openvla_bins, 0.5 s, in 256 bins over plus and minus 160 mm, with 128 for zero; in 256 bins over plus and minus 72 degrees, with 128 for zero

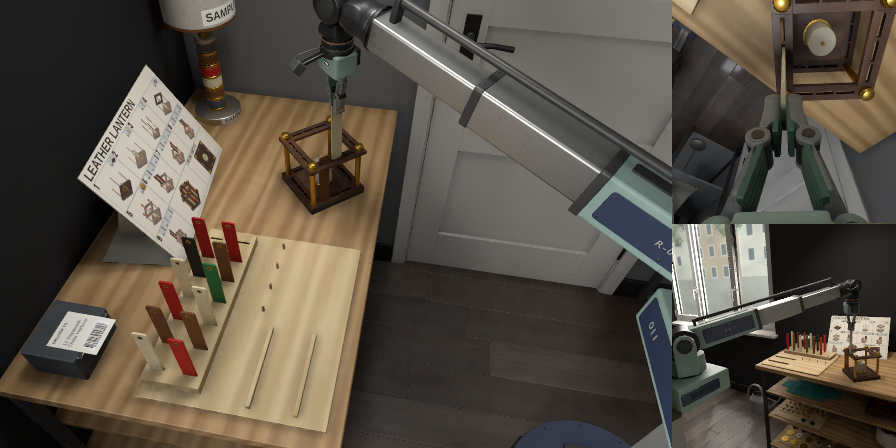R 2 -258 1085, -1 67 74, -53 -63 57, 3. Base. Camera 917, 1 -68 -74

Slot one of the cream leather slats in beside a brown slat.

127 174 177 128 128 128 0 128 128 128
